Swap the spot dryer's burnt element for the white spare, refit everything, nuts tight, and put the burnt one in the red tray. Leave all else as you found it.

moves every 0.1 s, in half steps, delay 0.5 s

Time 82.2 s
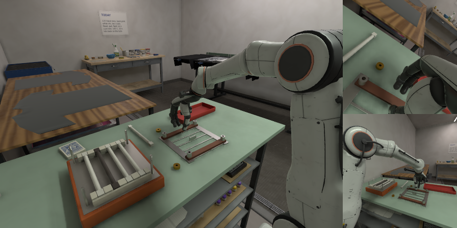C525 R508605443498600495442503582038t521537676i534596678m509596678r486557594l470555585e562511327

R446470436500466500500t500504500
R445478432499462498500t500499500m500499500
R444482431499462498500t500504499i499497499m499497499r500500499l500500499
R445482432498462501500t500501500i499500500m499500500r500500501l500501500
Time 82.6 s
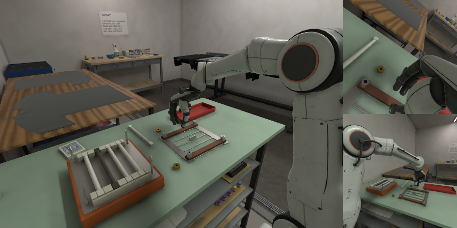C525 R505598440499600495437503577028t522541676i534590678m509591678r486557594l470555585e563510324

R445484432499462503500r500500501
R442484431499462503500i500501500m500501500r500500501
R445484432498462501500l501500500
R445482432498462501500r500500499
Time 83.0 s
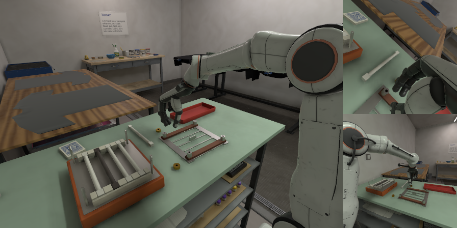C525 R495593427501600496420503560024t522543676i534588678m509588678r486557594l470555585e563509320

R445482432498464501500
R444484431498462501500
R444484431498462501500
R445484432498462501500
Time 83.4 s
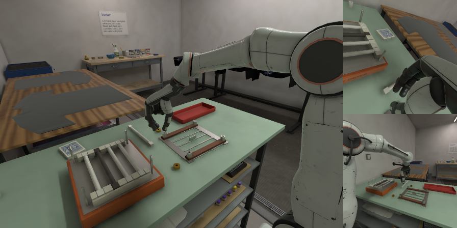C525 R481589410502600497405503532021t522545676i533587678m509587678r486557595l470556585e562508317

R445484432498462501500
R445484432499462503500
R442482431499462503500
R445484432498462501500
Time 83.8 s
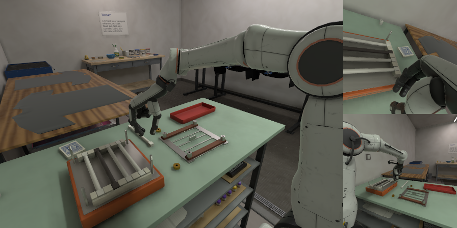C525 R471586398503600499400503508021t522545676i533587678m509587678r486557594l470556585e561508316

R445484432498462501500
R445486432498462501500
R447500433499464503500
R454518444499468503500
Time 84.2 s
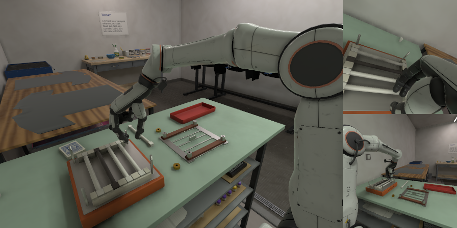C525 R457582381503600500403503477021t522545676i533587678m509587678r486557594l470556585e556509318

R472534464496480502500
R488542483498492501500
R500528496
hold
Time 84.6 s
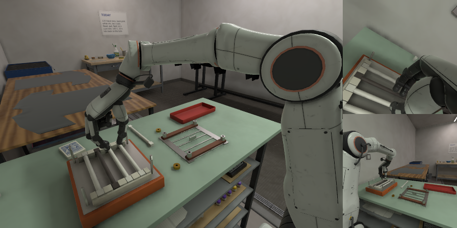C525 R446580367503600502413504450021t522545676i533587678m509587678r486557594l470556585e549511320

hold
R503498501
hold
hold
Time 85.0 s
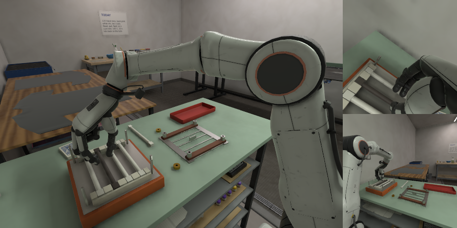C525 R441587361503600502418504442021t522545676i533588678m509588678r486557594l470556585e545512321

hold
R503498501
hold
R504498500
hold
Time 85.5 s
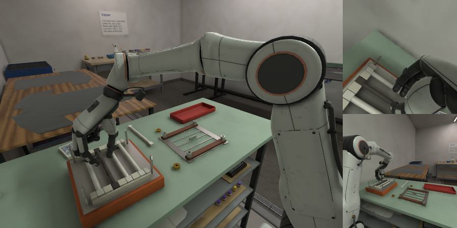C525 R441587362503600502418503442021t522545676i533588678m509587678r486557594l470556585e546512321

hold
R503516501
R503536501
R504542498
R504532498
R502518499
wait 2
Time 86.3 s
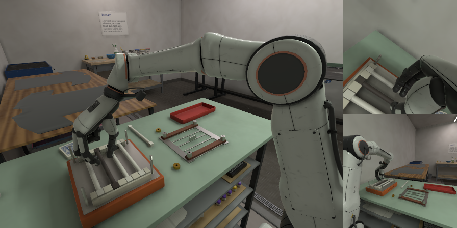C525 R441590362503600501418503442021t522545676i533588678m509587678r486557594l470556585e545512322

Rt500502500i500498500m500500501
Rt500505500i500496500m500497501
R504504500499500498500
R504504500t500504500i500496500m500496500
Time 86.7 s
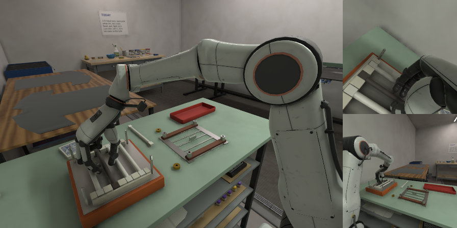C525 R441595362502600501418502442021t522545676i533588678m509586677r486557594l470556585e545513322

Rt500504500i500496500m500496500
Rt499504500i500496500m500501500
Rt499500500i501500500m500501500
Rt500505498i500498499m500498499r500500499l500500499
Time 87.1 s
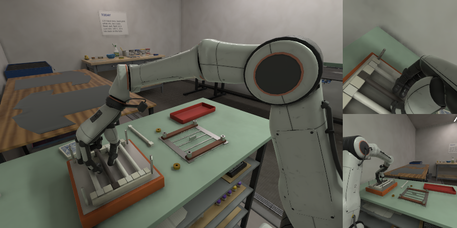C525 R441595362502600501418502442016t522548677i533585678m509585678r486557594l470556585e545513322

Rt501510496i499496498m500495498r500500496l500500496
Rt501513496i498494498m500494498l501500496
R502498499r500500496l501501496
R502486499i499494498m500494498r500500496l501501496
R504472498r500500496
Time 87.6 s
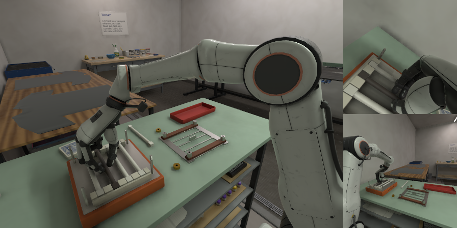C525 R442595362502600501418502442010t521551677i534582678m509582677r486557594l470556584e545513322

R504462500i499493498r500501496l500501497
R503464501r500501496l500501497
R502478499t500504499r500501496l500501497
Rt499492503i501503502m500502502r500500509l500498508
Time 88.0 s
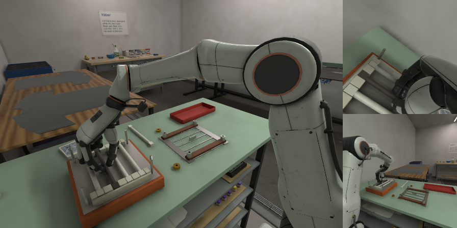C525 R441595362502600501418503442008t522552676i533582678m509581678r486557589l470557579e545513322

Rt499496503i501500502m500499503
Ri501499501m500499502
Rt500494501i500504500m500505501
Rt500489500i500510500m500512500
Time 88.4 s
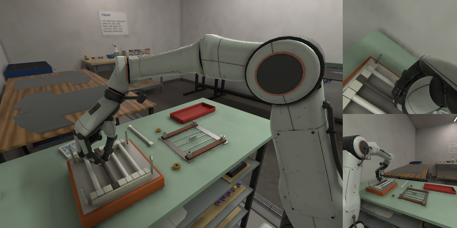C525 R442588362502600501418503442000t522561674i533576676m509576676r486558583l470558575e545512321

Rm500511500
hold
Ri500502500
hold
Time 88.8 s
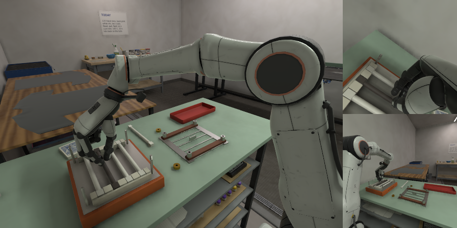C525 R442588362503600501418503442000t521556677i534577678m509577678r486557594l470556584e545512321

hold
hold
R502512499
R502526499
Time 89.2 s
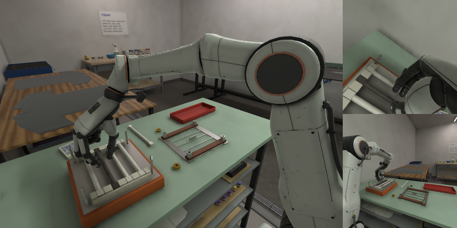C525 R442588362503600501418503442021t521545677i534587678m509588678r486557594l470556584e545512321

R503532501
R503530501
R502518499
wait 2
Rt500505500i500495500m500496501
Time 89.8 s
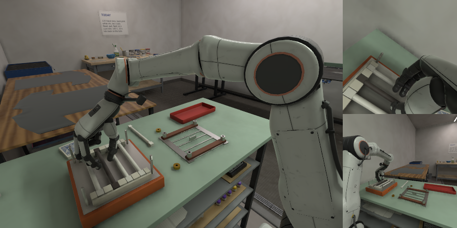C525 R441592362503600501418503442021t521545677i534587678m509588678r486557594l470556584e545513322

hold
Rt500505500i500494500m500496500
Rt500504500i500494500m500494500
Rt500499500i500494500m500499500
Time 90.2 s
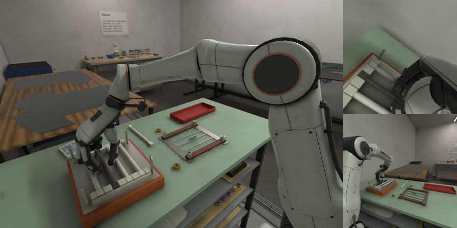C525 R441595362502600501418502442020t521545677i534587678m509586677r486557594l470556584e545513322

Rt500503499i500498499m500499499
R504502500t501509497i499497498m500497498r500500497l501500498
Rt501514495i498495497m500495497r500500496l501501496
R504494500t501514496r500500496
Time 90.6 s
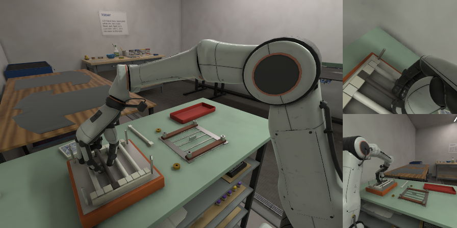C525 R441595362502600501418502442010t521550677i534582679m509582678r486557594l470556584e545513322

R504480498i499493497m499494497r499500496l501501496
R504466498r499500496l501501497
R504460498i499493498r500500496l500501497
R503468501r500501496l500501497
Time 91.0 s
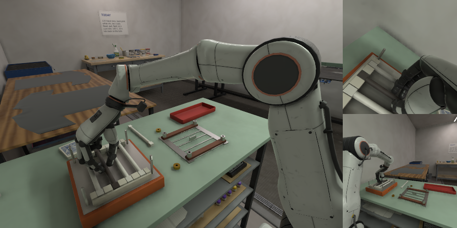C525 R441595362502600501418502442008t521551676i534581678m509581678r486557591l470556582e545513322

R503486501m500499500r500501496l500501497
Rt499493503i501503502m501503503r500500508l500498508
Rt499496503i501500502m501501503r500499510
R502498499i501498501m501499502
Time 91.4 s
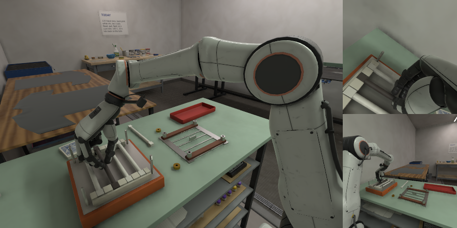C525 R442590362503600501418503442000t522561674i533576676m508576675r486557586l470557578e545512321

Rt500492501i500506500m500507501
Rt500489500i500511500m500510500
hold
hold
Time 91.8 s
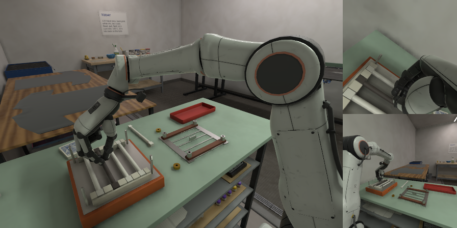C525 R442588362503600501418503442000t521556676i534578678m509578678r486557591l470556583e545512322

hold
hold
hold
hold
